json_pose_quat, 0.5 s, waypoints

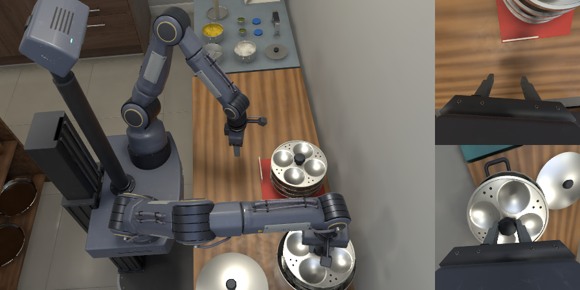R 587 -322 238, 1 -2 -100, -99 15 -1, 36. L 392 126 121, 0 0 -100, -20 -98 0, 60. Base. Camera 369 -693 1276, -4 58 -81, 100 -4 -7
{"right": {"position": [0.587, -0.322, 0.238], "rotation": [0.001, 0.650, -0.760, 0.010], "gripper": 0.036}, "left": {"position": [0.392, 0.126, 0.121], "rotation": [0.001, 0.995, -0.099, -0.001], "gripper": 0.060}, "base": [0.000, 0.000, 0.000]}

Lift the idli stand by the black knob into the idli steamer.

{"right": {"position": [0.587, -0.322, 0.161], "rotation": [0.003, 0.650, -0.760, 0.009], "gripper": 0.000}}
